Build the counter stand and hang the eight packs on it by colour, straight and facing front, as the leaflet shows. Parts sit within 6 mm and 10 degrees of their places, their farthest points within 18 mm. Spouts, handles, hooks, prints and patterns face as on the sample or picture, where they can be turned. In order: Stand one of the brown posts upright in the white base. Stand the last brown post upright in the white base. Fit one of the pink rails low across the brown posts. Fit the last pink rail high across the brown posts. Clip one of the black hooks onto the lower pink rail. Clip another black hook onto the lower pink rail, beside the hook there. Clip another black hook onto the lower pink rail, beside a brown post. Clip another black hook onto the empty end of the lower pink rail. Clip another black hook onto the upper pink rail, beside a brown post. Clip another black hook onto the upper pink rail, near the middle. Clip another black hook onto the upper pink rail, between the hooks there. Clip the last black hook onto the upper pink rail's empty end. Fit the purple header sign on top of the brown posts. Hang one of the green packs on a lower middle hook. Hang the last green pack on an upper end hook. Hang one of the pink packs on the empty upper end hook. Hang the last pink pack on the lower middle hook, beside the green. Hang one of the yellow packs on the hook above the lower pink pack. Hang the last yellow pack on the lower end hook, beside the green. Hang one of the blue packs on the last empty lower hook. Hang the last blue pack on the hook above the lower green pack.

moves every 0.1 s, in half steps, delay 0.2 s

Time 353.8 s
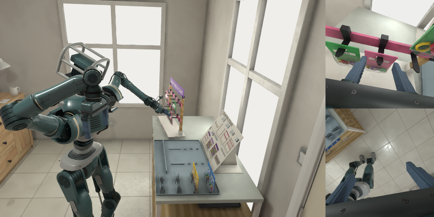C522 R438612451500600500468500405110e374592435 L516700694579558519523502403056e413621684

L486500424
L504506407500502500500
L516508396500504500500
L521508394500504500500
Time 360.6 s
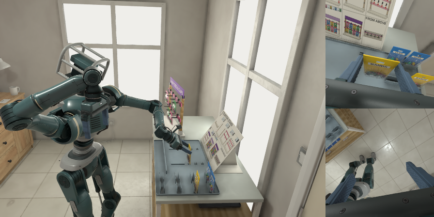C522 R438612451500600500468500405110e374592435 L545695558582557508509501400069e490654628

L470480600
L469480602502496501500
L471480603502496501500
L472480601500496500500
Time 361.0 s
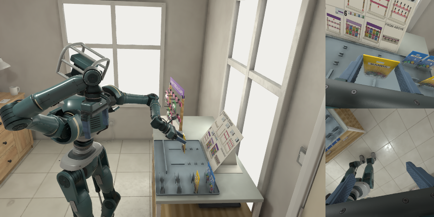C522 R438612451500600500468500405110e373592435 L538690580582557510511501401069e482650648

L471480603500496500500
L472480604500496500500
L476482602
L481482602500496500500
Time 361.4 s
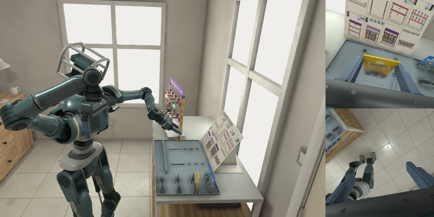C522 R438612451500600500468500405110e373592435 L532686602581557512513501401069e467644667

L481482602
L481482605502496501500
L480482604
L476480602500496500500e393470532
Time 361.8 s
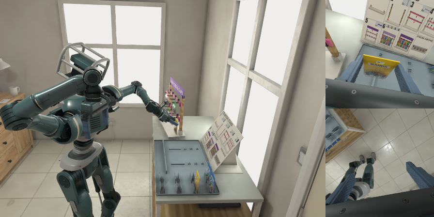C522 R438612451500600500468500405110e374592435 L528682624581557514516502401069e446636680

L472478601
L466478600500496500500
L460478598
L458478597500496500500e393470495
